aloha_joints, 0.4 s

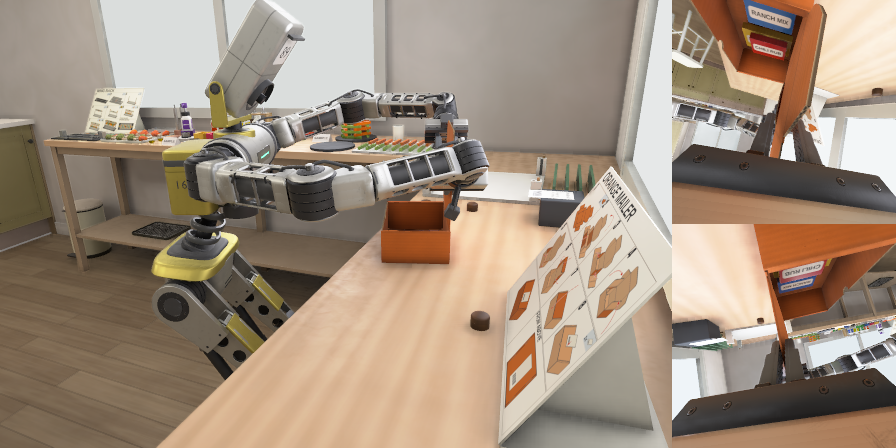R joints 91 36 -83 60 -37 76 -72, 562 -106 170, -5 86 -50, -100 -4 2, 6. L joints 107 30 -109 57 -14 71 -77, 570 72 212, -4 -86 -50, 100 -3 -2, 26. Torso joints 283. Base. Camera 443 -1180 466, -12 94 -33, 99 12 -4
[1.873, 0.518, -1.898, 0.987, -0.246, 1.244, -1.350, 0.24, 1.583, 0.632, -1.447, 1.049, -0.641, 1.326, -1.253, 0.05, 0.283, 0.000, 0.000, 0.000]

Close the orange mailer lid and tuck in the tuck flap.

[1.871, 0.514, -1.873, 0.782, -0.254, 1.440, -1.381, 0.15, 1.583, 0.632, -1.447, 1.047, -0.641, 1.325, -1.255, 0.00, 0.283, 0.000, 0.000, 0.000]
